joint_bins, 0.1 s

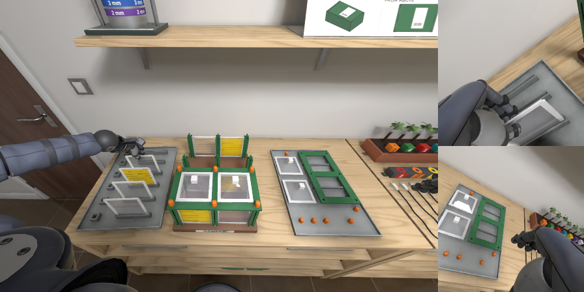R joints 42 99 -31 131 79 -64 41, 421 -370 350, 0 0 -100, 100 0 0, 96, tips 15 -12 123, 21 106 124, 4 106 125, -13 107 122, -28 104 102. L joints 63 87 -87 100 52 -40 55, 489 523 142, 0 -1 -100, -94 -35 0, 0, tips 15 -39 124, 23 -53 125, 6 -53 125, -10 -40 65, -21 -39 59. Torso joints 838. Base. Head 18 44. Camera 128 26 693, 68 22 -70, 31 -95 0

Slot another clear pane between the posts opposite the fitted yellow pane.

128 128 128 128 128 128 128 255 128 128 128 128 128 128 128 128 128 128 128 128 128 128 128 129 129 130 130 130 126 126 0 129 123 123 127 131 126 128 131 126 128 128 128 128 128 128 128 128 128 128 128 128
